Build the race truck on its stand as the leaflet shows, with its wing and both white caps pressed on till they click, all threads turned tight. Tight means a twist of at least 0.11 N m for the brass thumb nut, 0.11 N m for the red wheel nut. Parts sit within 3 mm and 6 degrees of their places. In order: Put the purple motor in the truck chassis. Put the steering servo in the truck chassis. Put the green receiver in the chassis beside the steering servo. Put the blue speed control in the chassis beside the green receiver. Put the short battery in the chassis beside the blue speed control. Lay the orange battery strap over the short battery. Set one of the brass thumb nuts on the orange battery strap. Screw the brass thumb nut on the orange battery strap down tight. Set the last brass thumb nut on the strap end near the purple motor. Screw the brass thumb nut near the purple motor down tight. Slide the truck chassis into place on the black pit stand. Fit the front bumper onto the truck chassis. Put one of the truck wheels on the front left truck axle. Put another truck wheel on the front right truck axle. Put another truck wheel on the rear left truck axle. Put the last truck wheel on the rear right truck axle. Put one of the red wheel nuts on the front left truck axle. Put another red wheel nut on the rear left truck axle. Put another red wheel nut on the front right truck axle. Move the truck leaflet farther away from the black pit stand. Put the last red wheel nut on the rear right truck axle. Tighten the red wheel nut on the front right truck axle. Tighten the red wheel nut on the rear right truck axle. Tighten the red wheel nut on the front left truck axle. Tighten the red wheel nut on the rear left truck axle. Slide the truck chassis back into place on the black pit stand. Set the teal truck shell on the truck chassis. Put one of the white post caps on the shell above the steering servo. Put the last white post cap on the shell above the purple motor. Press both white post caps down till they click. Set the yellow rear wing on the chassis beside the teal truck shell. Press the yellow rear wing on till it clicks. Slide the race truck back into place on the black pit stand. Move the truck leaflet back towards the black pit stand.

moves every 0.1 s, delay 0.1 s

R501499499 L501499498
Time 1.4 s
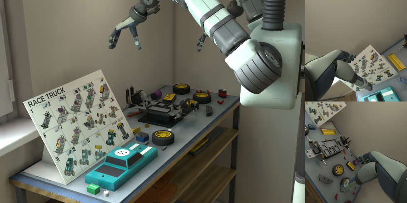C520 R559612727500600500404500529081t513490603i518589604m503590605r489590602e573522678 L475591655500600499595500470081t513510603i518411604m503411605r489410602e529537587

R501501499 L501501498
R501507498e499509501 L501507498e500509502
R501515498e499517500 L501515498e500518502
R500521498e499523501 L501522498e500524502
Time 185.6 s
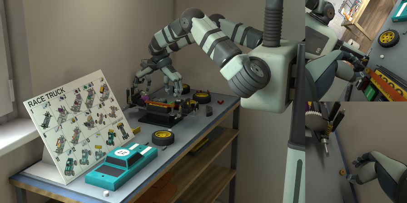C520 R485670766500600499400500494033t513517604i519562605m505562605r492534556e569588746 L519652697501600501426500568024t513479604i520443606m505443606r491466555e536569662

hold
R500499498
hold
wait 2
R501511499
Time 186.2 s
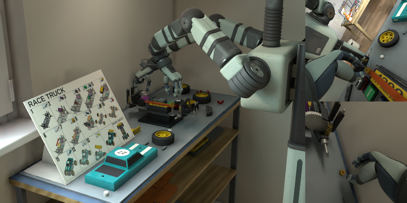C520 R485670765500600499400500495032t513517604i519562605m505562605r492534556e568589746 L519652697501600501426500568024t513479604i520443606m505443606r491466555e536569662

R501523498
R500526498
R500521499500501500500
R501517499
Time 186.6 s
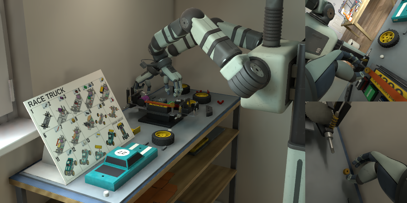C520 R485677765500600499400500495033t513517604i519562605m505562605r492534556e567594746 L519652697501600501426500568024t513479604i520443606m505443606r491466555e536569662

R501515499
R501509499
hold
R501499499
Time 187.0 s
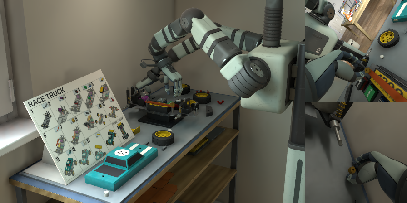C520 R485684765500600499400500495032t513517604i519562605m505562605r492534556e566598747 L519652697501600501426500568024t513479604i520443606m505443606r491466555e536569662

hold
Rt500502500i500499500m500498500
Rt500505500i500495500m500495500
Rm500495500
Rt500504500i500495500m500495500
Rt500504500i500495500m500495500
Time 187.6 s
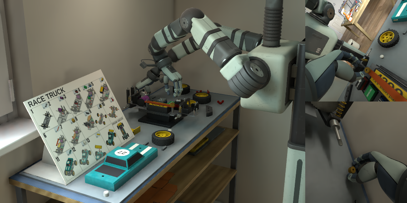C520 R485684765500600499400500496024t513521604i519558605m505557605r492534556e566598747 L519652697501600501426500568024t513479604i520443606m505443606r491466555e536569662

Rt500504500i500495500m500495500
R501499499t500504500i500495500m500495500
Rt500504500i500495500m500494500
Rt500499500i500495500m500499500
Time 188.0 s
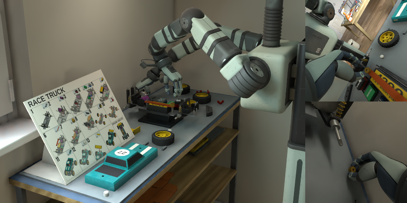C520 R485684765500600499400500496015t513525605i519552605m505552606r492534556e566598747 L519652697501600501426500568024t513479604i520443606m505443606r491466555e536569662

Rt500502500i500499500m500498499
Rt500508498i500498499m500496498r500500499
Rt501514496i499497498m500494497r500500497
Rt501512497m500495498
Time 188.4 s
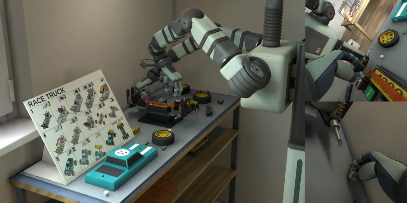C520 R485684765500600499400500495012t513525605i520550605m505550606r492534555e566598747 L519652697501600501426500568024t513479604i520443606m505443606r491466555e536569662

R501496499t501511497i499495499m500494498r500500497
R501492499
R501483499i499494498r500500498
R501477498t501511497r500500498
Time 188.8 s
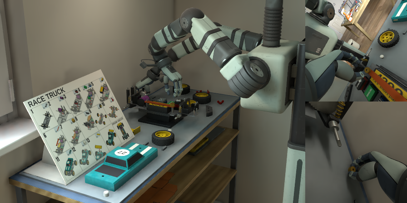C520 R485683765500600499400500495012t513526605i520551606m506550606r492534552e566597747 L519652697501600501426500568024t513479604i520443606m505443606r491466555e536569662

R501472499t501512496m499493497r500500498
R502474498r500500498
R501482499r500500498
hold
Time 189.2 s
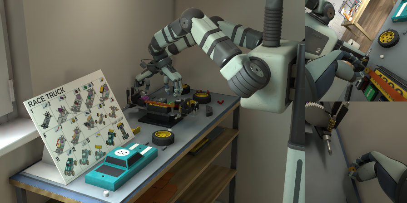C520 R485672765499600499400499495011t513526604i520550605m505550606r492534549e568589746 L519652697501600501426500568024t513479604i520443606m505443606r491466555e536569662

hold
Rr500501499
R502497499
R506488496
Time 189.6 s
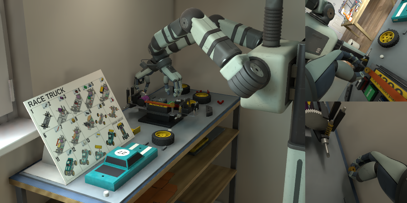C520 R485671765500600499400500495011t513526604i520550605m505550606r492535548e568589746 L519652697501600501426500568024t513479604i520443606m505443606r491466555e536569662

R510477494
R514466491r500501499
R517460489
R521458487
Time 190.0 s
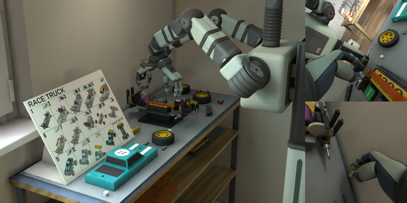C520 R489661763500600499400499495011t513526604i520550605m505550606r492536547e573576743 L519652697501600501426500568024t513479604i520443606m505443606r491466555e536569662

R525461485
R530466483
R533471481i499494498
R536475479
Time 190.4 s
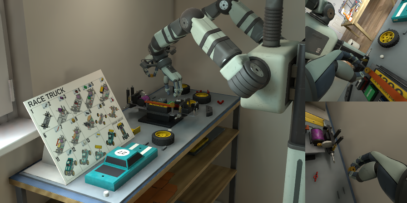C520 R500646757499600499400499496011t513526604i520550605m505550606r492536547e583560737 L519652697501600501426500568024t513479604i520443606m505443606r491466555e536569662

R536478479
R532481481
R524485486
R514491492
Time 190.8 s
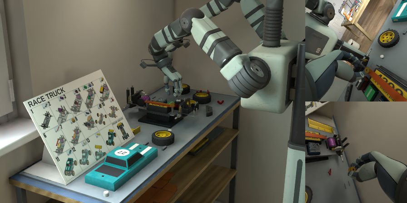C520 R513638749499600499400499495011t513526604i520550605m505550606r492536547e594550730 L519652697501600501426500568024t513479604i520443606m505443606r491466555e536569662

hold
hold
hold
hold
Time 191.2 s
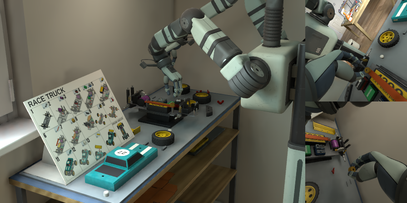C520 R515637749500600499400500495011t513526604i520550605m505550606r492536547e595549729 L519652697501600501426500568024t513479604i520443606m505443606r491466555e536569662

hold
R501498498
hold
hold
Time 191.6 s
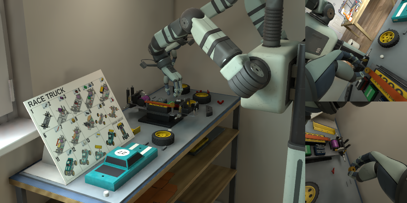C520 R515636748500600499400500495011t513526604i520550605m505550606r492536547e595549729 L519652697501600501426500568024t513479604i520443606m505443606r491466555e536569662

hold
B500502500
B500510500
B500520500
B500532499
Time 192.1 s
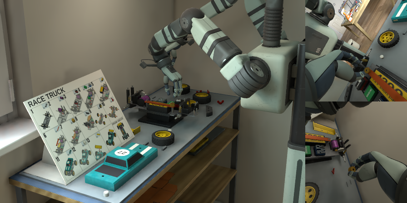C520 R515636747500600499400500495011t513526604i520550605m505550606r492536547e593549726 L518652696501600501427500568024t513479604i520443606m505443606r491466555e535569658

B501542500
B501551500
B501558500
R500499499 B500562499
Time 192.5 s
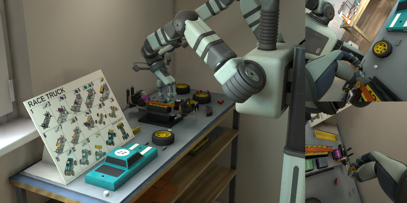C520 R505636730500600499400500495011t513526604i520550605m505550606r492536547e583549708 L508652679501600501427500568024t513479604i520443606m505443606r491466555e524569641

B500566499
B500569499
B501569499
B501567500
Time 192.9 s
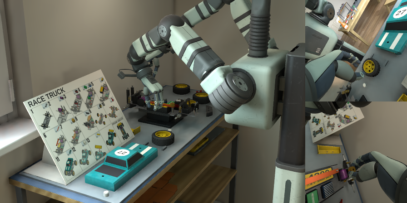C520 R492636706500600499400500496011t513526604i520550605m505550606r492536547e570549684 L495652655501600501427500568024t513479604i520443606m505443606r491466555e511569616

B501564500
B500560500
B500552499
B500545499
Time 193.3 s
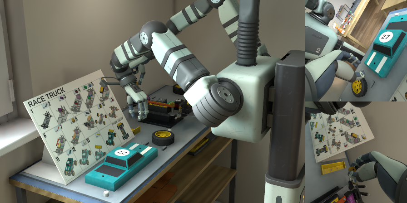C520 R479636683500600499400500496011t513526604i520550605m505550606r492536547e557549662 L482652632501600501427500568024t513479604i520443606m505443606r491466555e498569595

B501535500
B501526500
B500514500
hold
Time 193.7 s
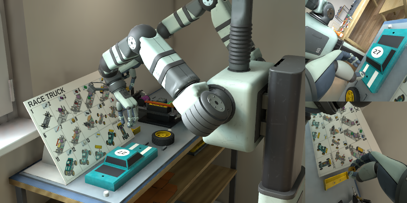C520 R472636671500600500400500496011t513526604i520550605m505550606r492536547e552549652 L475652620501600501427500568024t513479604i520443606m505443606r491466555e492569585

hold
L503499501
hold
hold
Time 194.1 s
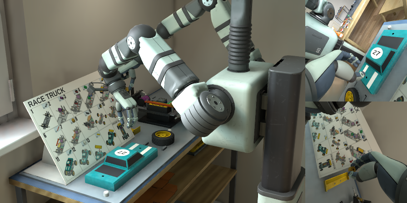C520 R473636672500600499400500496011t513526604i520550605m505550606r492536547e552549652 L476652621501600501427500568024t513479604i520443606m505443606r491466555e493569585

hold
hold
hold
hold
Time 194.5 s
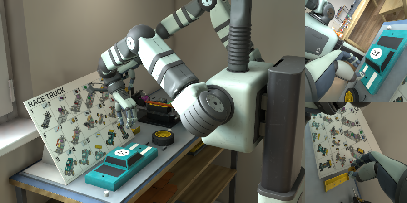C520 R472636671500600499400500496011t513526604i520550605m505550606r492536547e552549652 L475652620501600501427500568024t513479604i520443606m505443606r491466555e493569585

R505501508500495500500
R509503516500490500500
R513504524500486500500
R515504527500483500500
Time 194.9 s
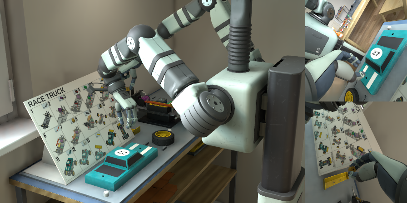C520 R474637676500600499401500487011t513526604i520550605m505550606r492536547e553551659 L475652620501600501427500568024t513479604i520443606m505443606r491466555e493569585

R515503525500481500500
R513502522500481501500
R511502519500481501500
R510502518500481500500
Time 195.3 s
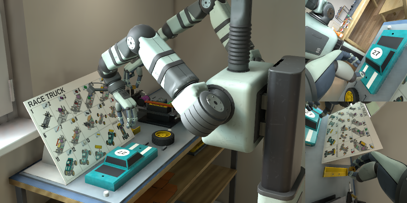C520 R480638687499600499408499461011t513526604i520550605m505550606r492536547e555556671 L475652620501600501427500568024t513479604i520443606m505443606r491466555e493569585

R510502517500481500500
R510503517500481500500
R510504516500481500500
R510504516500481500500
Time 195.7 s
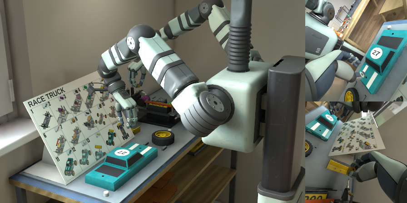C520 R483640695499600499422499437011t513526604i520550605m505550606r492536547e554564681 L475652620501600501427500568024t513479604i520443606m505443606r491466555e493569585

R510506518500481500500
R512510522500482500500
R515518527501484500500
R516525528501486500500
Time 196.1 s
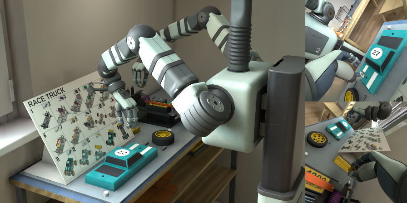C520 R487643702499600499439499421011t513526604i520550605m505550606r492536547e554573688 L475652620501600501427500568024t513479604i520443606m505443606r491466555e493569585

R512528519500491500500
R506526508
R502521500
R500515497
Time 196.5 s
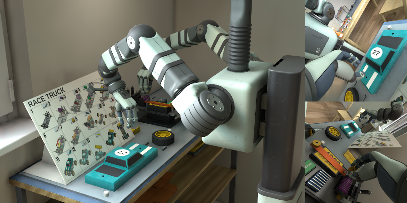C520 R492655712499600499450498413011t513526604i520550605m505550606r492536547e553587696 L475652620501600501427500568024t513479604i520443606m505443606r491466555e493569585

R500508497
hold
hold
hold
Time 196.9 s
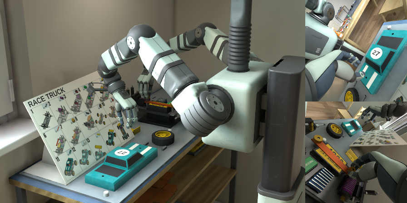C520 R491658711499600499450499413011t513526604i520550605m505550606r492536547e553588696 L475652620501600501427500568024t513479604i520443606m505443606r491466555e493569585

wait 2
R501499497
hold
R501499497
R501499497500499500500
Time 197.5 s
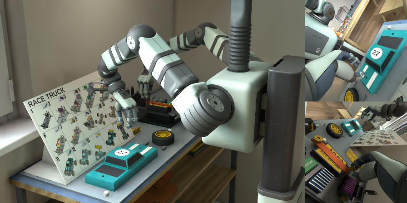C520 R491658711499600499450499413011t513526604i520550605m505550606r492536547e553588696 L475652620501600501427500568024t513479604i520443606m505443606r491466555e493569585

hold
Rt500512496i499493498m500492496
R500499499501500501500
hold
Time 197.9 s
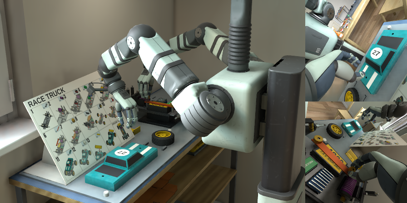C520 R491658711499600499451499413011t513526604i520550605m505550605r492536547e553588695 L475652620501600501427500568024t513479604i520443606m505443606r491466555e493569585

R500501499
R500504498
R501506498500499500500
R501506498t501514496m499493497
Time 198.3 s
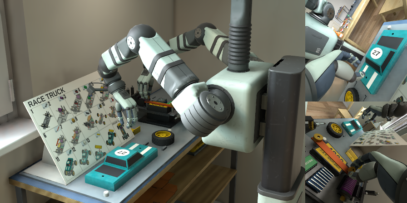C520 R491659711499600499451499413011t512526604i520549605m506549605r492536547e552589696 L475652620501600501427500568024t513479604i520443606m505443606r491466555e493569585

R501504498
R501501498
Rt501514496
Rt501512497i499495498
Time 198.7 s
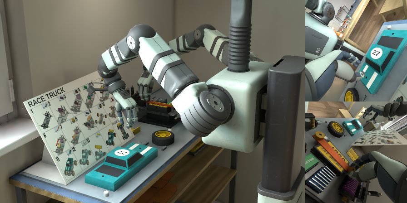C520 R491661711499600499452499412011t513526604i520550605m505549605r492536547e552590696 L475652620501600501427500568024t513479604i520443606m505443606r491466555e493569585

Rm500494497
R500500498501507500500t501513496i499494498m500493497
R499500498501518500500
R499500498501530500500t501514496
R499500499500540500500t502516495i498493498m500493497
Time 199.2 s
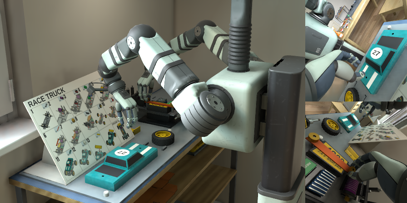C520 R491661711499600500433499426011t512526605i520549605m505549605r492536547e552582692 L475652620501600501427500568024t513479604i520443606m505443606r491466555e493569585

R500500499500546500500
R500500499500549500500
R500500499500549499500
R500500499500548499500
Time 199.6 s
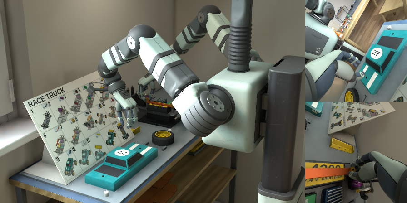C520 R491661711500600500401500485011t513526605i519549605m506549605r492536547e554567683 L475652620501600501427500568024t513479604i520443606m505443606r491466555e493569585

R500500498500549500500
R500500498500549500500
R500500498500549500500
R499500498500548499500
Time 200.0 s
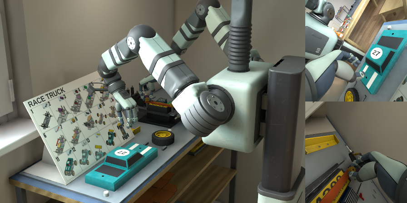C520 R491661711500600500411500545011t513526605i519550605m506549605r492536547e551560674 L475652620501600501427500568024t513479604i520443606m505443606r491466555e493569585

R499500498500548499500
R499500498500549500500
R499501499500549500500
R499500499500549500500
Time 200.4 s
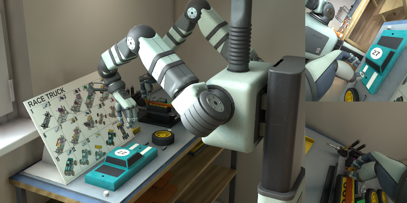C520 R491662711501600499467501595011t512526605i519549605m506549605r492536547e538561658 L475652620501600501427500568024t513479604i520443606m505443606r491466555e493569585

R499500499500550500500
R499501499500549500500
R500501499499550501500
R500500499499550501500
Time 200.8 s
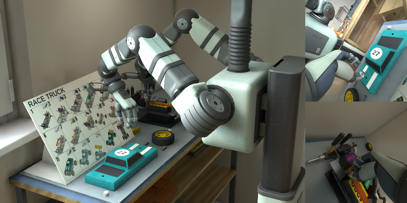C520 R491662711501600499536501593011t512526605i519549605m506549605r492536547e528571654 L475652620501600501427500568024t513479604i520443606m505443606r491466555e493569585

R500500499499550500500
R500501499500550500500
R500501499500545501500t504517494i499493497
R499501498499537501500
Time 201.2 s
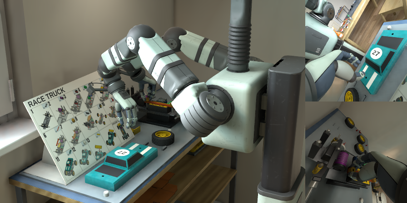C520 R492662712501600499587500549011t511526605i519549605m506550606r492536547e519590656 L475652620501600501427500568024t513479604i520443606m505443606r491466555e493569585

R499501498499525500500
R500500498499512500500
hold
hold
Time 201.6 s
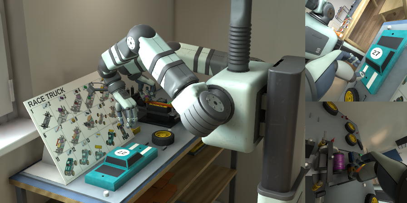C520 R492662711501600498596500527011t512527604i520550605m506550606r492536547e517598657 L475652620501600501427500568024t513479604i520443606m505443606r491466555e493569585

R500500499
Rt505516495m499491496
hold
Rt502508498i499496499m500495498
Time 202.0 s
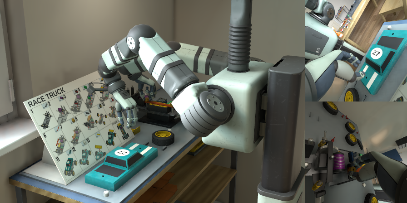C520 R491662711500600498596500528011t513527604i520550605m505550606r492536547e517598657 L475652620501600501427500568024t513479604i520443606m505443606r491466555e493569585

R500498499t499500500i500499500m501500500
R500498499500493500500t499499500i500501500m501501500
R500499500500481500500m500501500
R501499500500467500500t500499500i500501500m500501500
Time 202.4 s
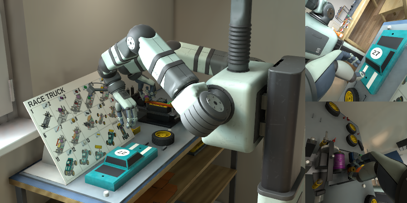C520 R491662712501600498592500539014t512525605i520551605m506552606r492536547e518595656 L475652620501600501427500568024t513479604i520443606m505443606r491466555e493569585

R501498500499456500500i500501500
R500498499499449500500t501495500i500505500m500505500e523447500
R500499498500446501500t501495499i500505500m500506499r500499504
R500499497500446501500i500504500m500504499
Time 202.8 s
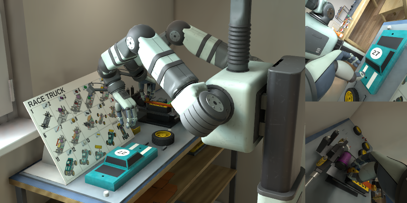C520 R491661712501600498546501589022t512521604i520555605m506557606r492535548e527573656 L475652620501600501427500568024t513479604i520443606m505443606r491466555e493569585

R500500498500447501500t501500500r500500505
R500500499500447501500t500501501r500499505
R501499499500448501500
R501499499500447501500t500501500
